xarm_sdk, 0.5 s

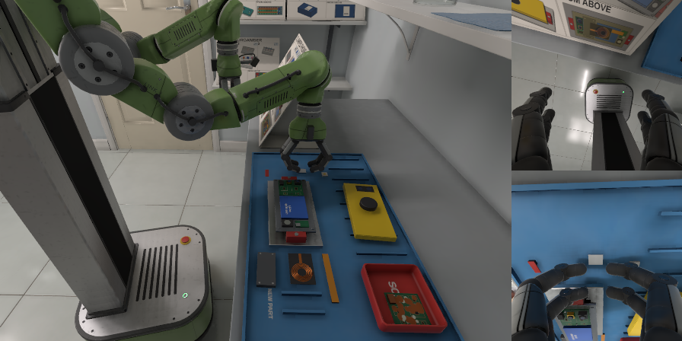R 536 -133 26, -4 -20 -98, 98 -22 0, 24, tips 19 -20 131, 18 20 131, -18 20 131, -18 -20 131. L 372 122 125, 0 0 -100, 0 -100 0, 126, tips 18 74 147, 18 -74 147, -18 -74 147, -18 74 147. Base. Camera 288 -692 465, 16 79 -59, 98 -20 0
right.set_servo_cartesian([535.6, -132.6, 25.6, 179.9, 11.8, 77.3])
right.set_gripper_position(161)
right.move_thumb(18.7, -20.1, 130.8)
right.move_index(18.4, 19.8, 130.9)
right.move_middle(-18.4, 20.1, 130.7)
right.move_ring(-18.4, -20.0, 131.0)
left.set_servo_cartesian([372.2, 122.2, 125.0, -180.0, 0.1, 0.0])
left.set_gripper_position(850)
left.move_thumb(18.4, 74.0, 146.6)
left.move_index(18.4, -74.1, 146.5)
left.move_middle(-18.4, -74.1, 146.5)
left.move_ring(-18.4, 74.1, 146.5)
base.move(0.0, 0.0, 0.0)

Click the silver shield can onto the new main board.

right.set_servo_cartesian([534.2, -133.6, 9.4, 179.7, 12.0, 75.5])
right.move_thumb(18.6, -19.7, 130.9)
right.move_index(18.4, 19.5, 130.8)
right.move_middle(-18.4, 19.4, 130.6)
right.move_ring(-18.4, -19.5, 131.0)
left.set_servo_cartesian([372.3, 122.3, 124.9, -179.9, 0.1, 0.0])
base.move(0.1, 0.0, 0.0)
